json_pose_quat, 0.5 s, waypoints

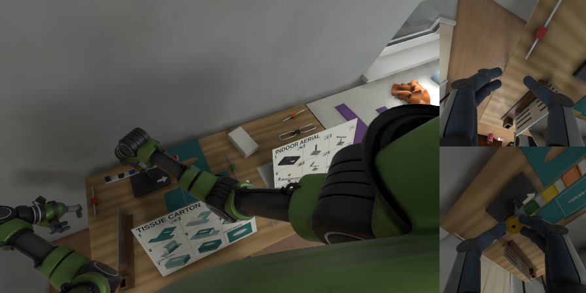R 546 165 933, 0 0 -100, -58 -82 0, 20, tips 0 -19 145, 12 18 146, -12 18 146. L 437 458 891, 0 0 -100, 38 -92 0, 36, tips 0 27 145, 12 -26 146, -12 -26 146. Base. Camera 97 -22 1708, 47 -18 -87, -36 -93 0
{"right": {"position": [0.546, 0.165, 0.933], "rotation": [0.001, 0.953, -0.303, -0.002], "gripper": 0.020, "thumb": [0.000, -0.019, 0.145], "index": [0.012, 0.018, 0.146], "middle": [-0.012, 0.018, 0.146]}, "left": {"position": [0.437, 0.458, 0.891], "rotation": [0.001, 0.981, 0.196, -0.002], "gripper": 0.036, "thumb": [0.000, 0.027, 0.145], "index": [0.012, -0.026, 0.146], "middle": [-0.012, -0.026, 0.146]}, "base": [0.000, 0.000, 0.000]}

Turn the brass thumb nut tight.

{"right": {"position": [0.546, 0.165, 0.935], "rotation": [0.002, 0.996, -0.094, -0.001], "gripper": 0.027, "thumb": [0.000, -0.023, 0.145], "index": [0.012, 0.022, 0.146], "middle": [-0.012, 0.023, 0.146]}, "left": {"position": [0.437, 0.458, 0.892]}}
